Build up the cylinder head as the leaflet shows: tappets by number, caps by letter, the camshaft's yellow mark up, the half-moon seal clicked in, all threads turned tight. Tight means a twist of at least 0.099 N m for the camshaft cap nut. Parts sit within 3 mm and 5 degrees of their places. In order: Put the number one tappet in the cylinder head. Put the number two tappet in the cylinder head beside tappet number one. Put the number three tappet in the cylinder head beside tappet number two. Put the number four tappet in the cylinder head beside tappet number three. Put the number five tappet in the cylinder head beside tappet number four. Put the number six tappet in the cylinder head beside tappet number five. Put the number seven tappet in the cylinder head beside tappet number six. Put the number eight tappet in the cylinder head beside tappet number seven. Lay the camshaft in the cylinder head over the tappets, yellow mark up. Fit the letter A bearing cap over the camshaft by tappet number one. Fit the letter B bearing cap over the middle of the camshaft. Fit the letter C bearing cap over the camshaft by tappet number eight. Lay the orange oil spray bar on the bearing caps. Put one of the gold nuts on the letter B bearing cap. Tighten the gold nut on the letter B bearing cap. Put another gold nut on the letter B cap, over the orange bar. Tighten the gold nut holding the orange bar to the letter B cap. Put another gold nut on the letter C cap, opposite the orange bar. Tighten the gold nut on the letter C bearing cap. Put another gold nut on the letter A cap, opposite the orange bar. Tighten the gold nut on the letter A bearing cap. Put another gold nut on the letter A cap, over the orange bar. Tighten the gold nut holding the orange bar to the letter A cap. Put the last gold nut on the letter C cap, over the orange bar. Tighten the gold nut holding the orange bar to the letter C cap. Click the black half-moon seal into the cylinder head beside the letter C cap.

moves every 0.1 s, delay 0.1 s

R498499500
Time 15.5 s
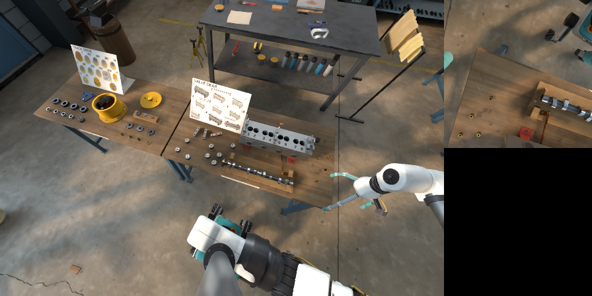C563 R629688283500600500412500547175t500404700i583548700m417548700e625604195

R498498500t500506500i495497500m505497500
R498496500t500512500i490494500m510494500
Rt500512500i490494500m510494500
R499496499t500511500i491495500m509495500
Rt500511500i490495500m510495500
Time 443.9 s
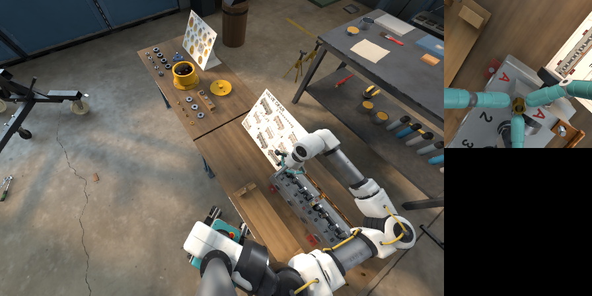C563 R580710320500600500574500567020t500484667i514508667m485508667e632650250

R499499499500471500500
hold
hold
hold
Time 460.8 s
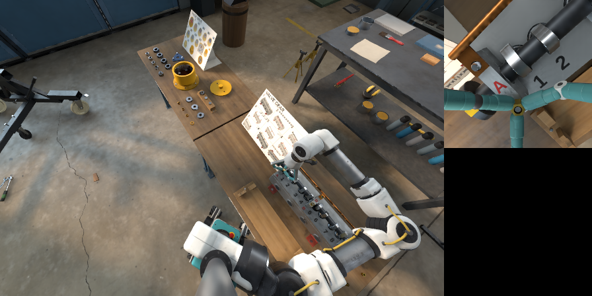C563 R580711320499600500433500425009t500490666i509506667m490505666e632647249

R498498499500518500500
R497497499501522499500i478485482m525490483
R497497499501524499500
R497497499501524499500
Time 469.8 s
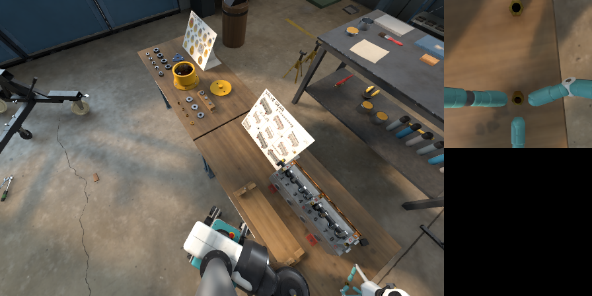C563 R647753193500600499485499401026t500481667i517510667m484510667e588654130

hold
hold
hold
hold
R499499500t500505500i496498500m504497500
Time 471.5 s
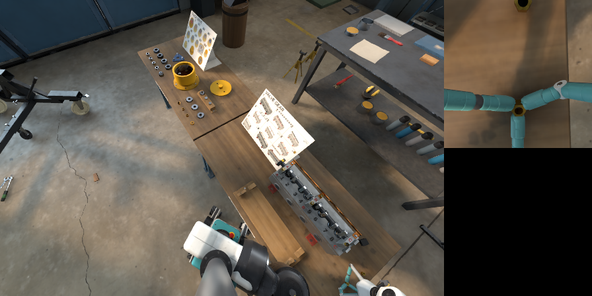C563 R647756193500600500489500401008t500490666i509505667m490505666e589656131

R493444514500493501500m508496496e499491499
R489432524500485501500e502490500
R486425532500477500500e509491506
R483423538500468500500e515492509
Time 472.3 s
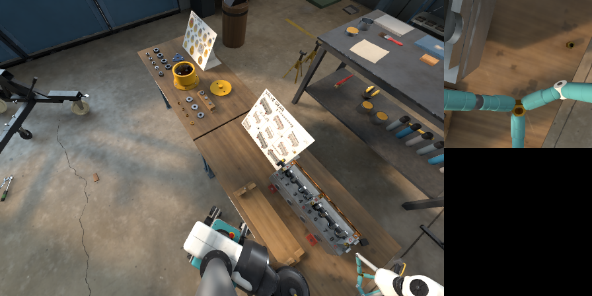C563 R640714211500600500540500408008t500491666i509505667m490506666e594650134

R471450567500447501500e552488545
R468462573500445501500e556494553
R466474578500443500500e559503564
R465485580500442500500
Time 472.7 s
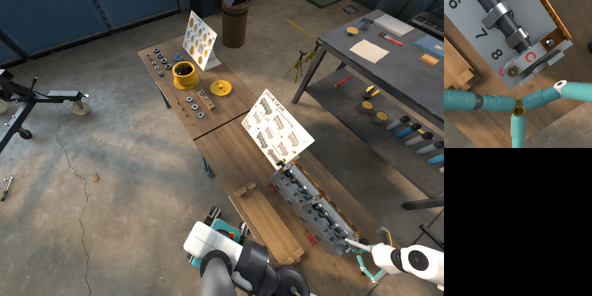C563 R633700229500600500580500440008t500491666i509505667m490506666e610647147

R465493581500441500500
R464499581500441500500
R464502582501441501500
R463504581501442501500
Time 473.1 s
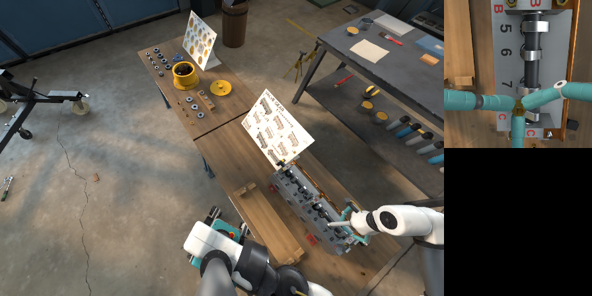C563 R621697259500600499599500511008t500491666i509505667m490506666e629650172

R463504581501444500500e523507589
R463504581501446500500
R464504581501448500500
R463504581501451500500
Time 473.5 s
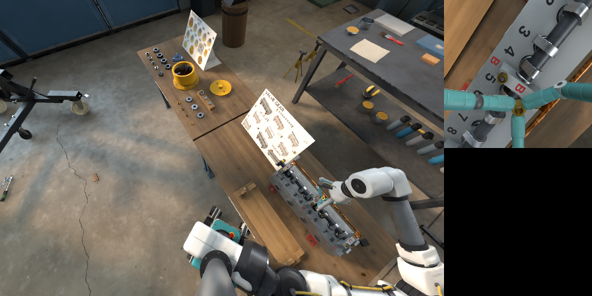C563 R610698285500600499574501568008t500491666i509505667m490506666e638651203

R464505581501455500500e492499586
R464505580501460500500e487495580
R465504578501465499500e482486574
R469509566502472499500e482490560
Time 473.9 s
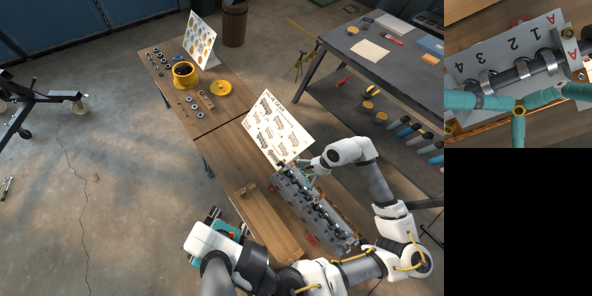C563 R599700311499600499532501595008t500491666i509505667m490506666e637652233

R477516549502481499500t500505498i491495494m509495495e486496540
R486519528e492505521
R494514512501496500500
hold
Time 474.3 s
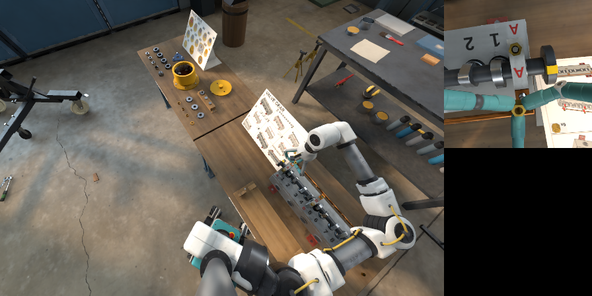C563 R593705326500600499511501599008t500490666i509505667m490505666e632650250

hold
R499499500501500500500
hold
hold
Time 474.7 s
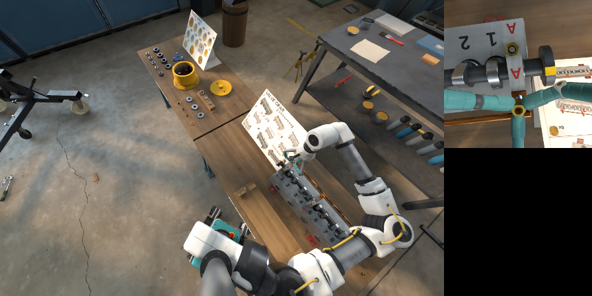C563 R593706328500600500510500599008t500490666i509505667m490505666e632651250

R498501500
R498503500
R497505500
R498505500
R498504500
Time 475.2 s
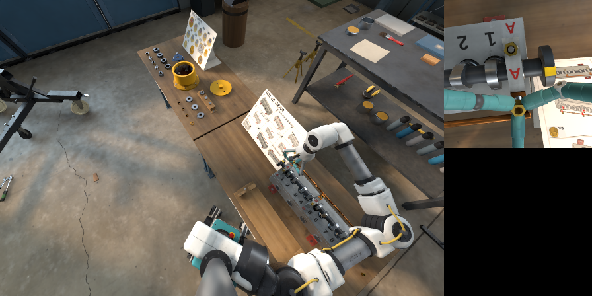C563 R593707328500600500510500599008t500490666i509505667m490505666e632651250

R498503500500504500500
R498502499500524500500
R498500499500547500500
R499499500500565500500
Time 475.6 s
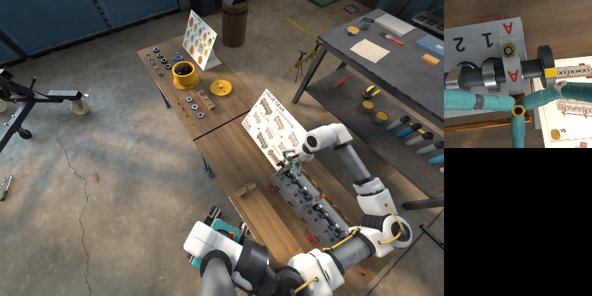C563 R592709328500600500512500599008t500490666i509505666m490505666e632652250

R498498500500573500500
R498498500500576500500
R498498499500577500500e501499498
R498498499500577500500
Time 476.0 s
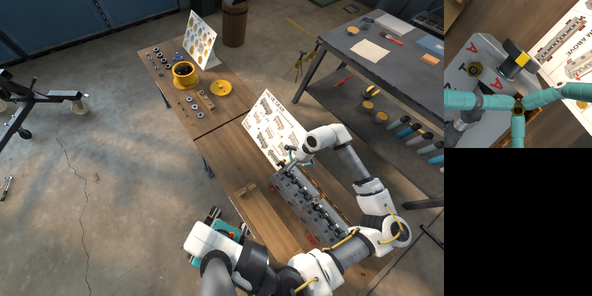C563 R592709328500600500580500560008t500490667i509505666m490505666e632652251

R498498499500577500500
R498498499500577500500
R498498499500577500500
R498498499500576500500
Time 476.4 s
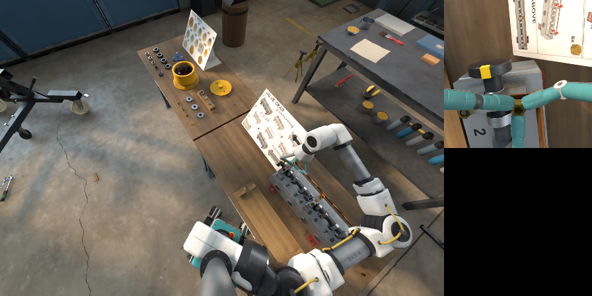C563 R592709328500600500599500489008t500490667i509505666m491506666e632652250

R498498499500576500500e501499497
R498498499500576500500
R498498499500577500500
R498499499500577500500
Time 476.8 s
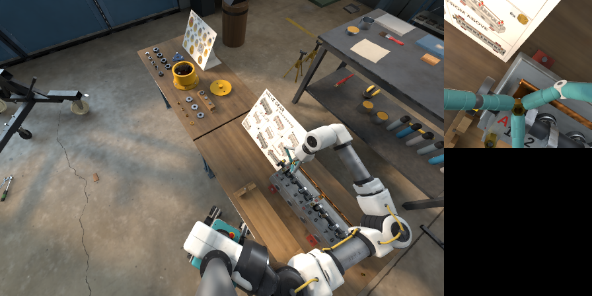C563 R592709328499600500557500418008t500490667i510505666m491505666e632652250

R498499499500577500500
R498499499500577499500
R498499499500577500500
R498498499500577500500e501498498
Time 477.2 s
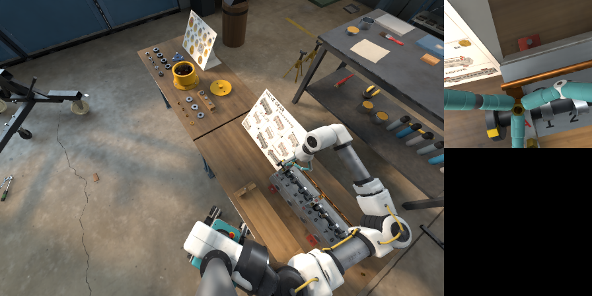C563 R592710328499600500464500407008t500490667i510505666m491505666e632653250

R498498499500576500500
R498498499500576500500
R498499500500576500500t500507496i492496495m508496495
R498499499500577500500
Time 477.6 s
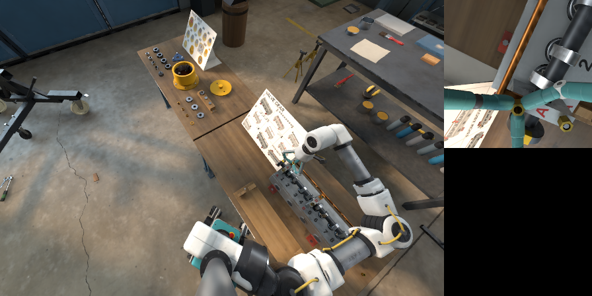C563 R592709328500600500406500466008t500490667i510505666m491505666e632652250

R498499499500577500500
R498498500500577500500
R498498500500573500500e501499498
R498498500500553500500
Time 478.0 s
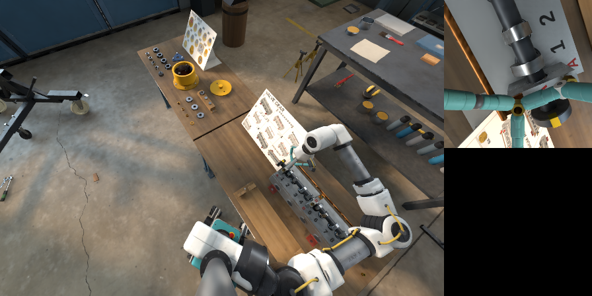C563 R592709328500600501413500549008t500490667i509505666m490505666e632652250

hold
R498498500500511500500
hold
hold
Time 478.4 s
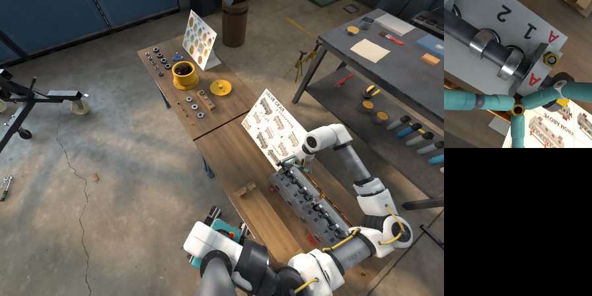C563 R592709328500600501444499583008t500490667i509505666m491505666e632652250

hold
R498497499500494500500t500503498i496498498m504498498
R498496499500486500500t500501500i499500500m501500500
R498496500500466499500t500499500i501500500m499500500
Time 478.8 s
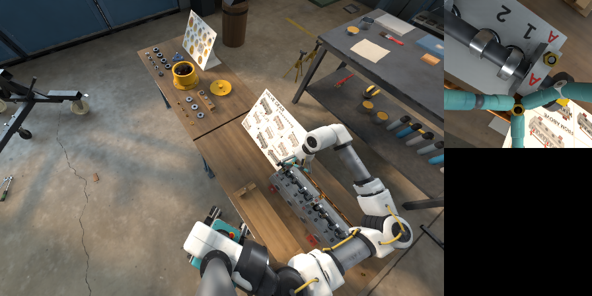C563 R592709328499600501442499581009t500489667i509505667m490505667e632652250

R498496500500447499500t500498500i502501500m499501500
R498497500500432499500t500498499i502501499m499501499
R498498499500426499500t500498499i503501499m498502499
R499499499500424499500t500498499m497502499
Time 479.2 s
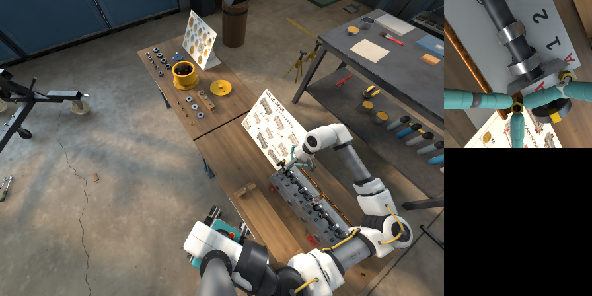C563 R592708328500600501407500537014t500486667i512506667m488506667e632652250

R499499499500424499500t500498500m498501500e501499497
R499499500500424500500
R499499500500424500500i501501501m500500501
R498499500500424500500
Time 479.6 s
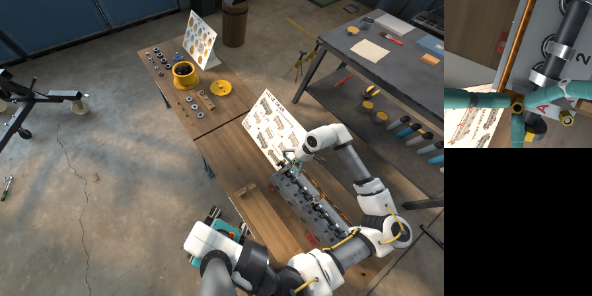C563 R592709328500600501411500454019t500484667i514507666m486508666e632652250

R498499499500424499500m500501501
R499498499500424499500t500499501
R499498499500424499500
R499499500500424500500
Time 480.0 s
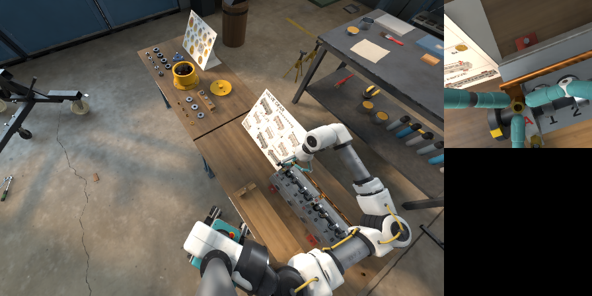C563 R592709328500600500476500403020t500484667i514508667m486508667e632652251

R498499500500423500500e501499498
R498499500500423500500
R499499499501423500500
R499498499501424500500
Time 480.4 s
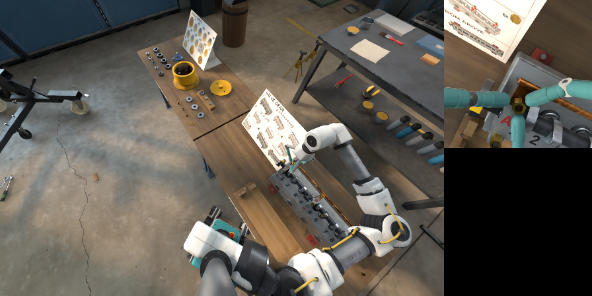C563 R592709328500600500558500418020t500483668i514508667m486508667e632652251

R499499499500424500500
R498499500500424499500
R498499500500424499500
R498499500500424500500e501499498
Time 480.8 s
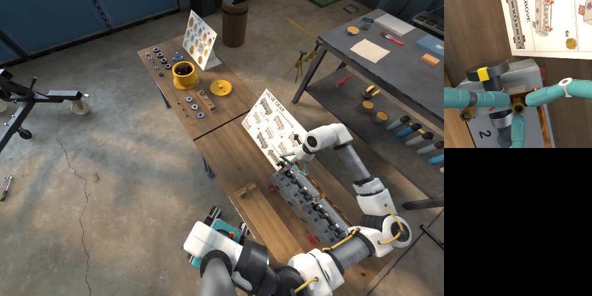C563 R592709328500600500600500490020t500483668i514508667m486508667e632652250

R499498499500424500500
R499498499500424500500
R499498500500427500500
R499499499500447500500
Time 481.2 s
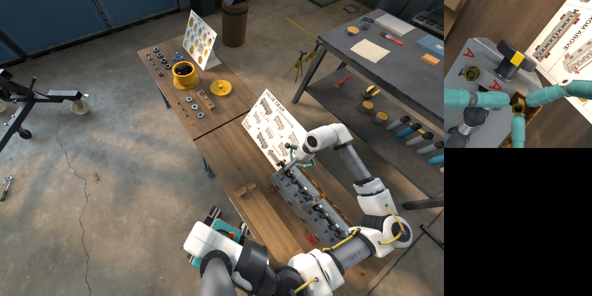C563 R592708328500600501573500568020t500483668i514508667m486508667e632652250

R499499500500470500500
hold
hold
hold
